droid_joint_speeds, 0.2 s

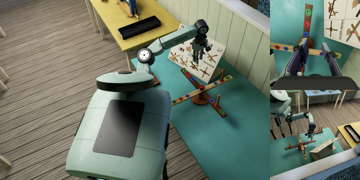R joints -8 120 82 71 64 106 64, 689 -303 263, 1 0 -100, 73 -69 1, 36. Torso joints 589. Base. Camera -476 -281 1317, 61 24 -75, 22 -97 -14

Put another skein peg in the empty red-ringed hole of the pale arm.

[-0.66, -0.07, -0.19, 0.47, -0.02, -0.06, 0.16, 0.70, 0.000, 0.000, 0.000, 0.00]
